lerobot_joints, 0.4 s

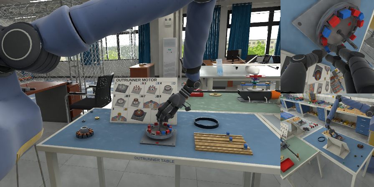R joints -13 113 -29 101 -33 54 -25, 480 -650 62, -4 65 -76, -70 52 48, 0, tips 0 -11 176, 15 12 178, -15 4 176. Torso joints 656. Base. Camera -493 -601 441, 97 6 -23, 5 -100 -4
{"j1.pos": -13.0, "j2.pos": 112.8, "j3.pos": -28.7, "j4.pos": 101.0, "j5.pos": -33.1, "j6.pos": 53.6, "j7.pos": -24.9, "grip.pos": 0, "thumb_x.pos": 0.0, "thumb_y.pos": -10.7, "thumb_z.pos": 175.8, "index_x.pos": 15.2, "index_y.pos": 12.3, "index_z.pos": 178.1, "middle_x.pos": -15.2, "middle_y.pos": 4.4, "middle_z.pos": 175.6, "t1.pos": 656.2, "forward.pos": 0.0, "left.pos": 0.0, "turn_left.pos": 0.0}

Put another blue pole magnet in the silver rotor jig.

{"j1.pos": -13.6, "j2.pos": 112.1, "j3.pos": -28.3, "j4.pos": 100.8, "j5.pos": -33.0, "j6.pos": 53.1, "j7.pos": -24.8, "grip.pos": 0, "thumb_x.pos": 0.0, "thumb_y.pos": -3.3, "thumb_z.pos": 172.6, "index_x.pos": 15.2, "index_y.pos": 2.2, "index_z.pos": 174.0, "middle_x.pos": -15.2, "middle_y.pos": 4.2, "middle_z.pos": 175.1, "t1.pos": 656.2, "forward.pos": -0.1, "left.pos": 0.0, "turn_left.pos": 0.0}
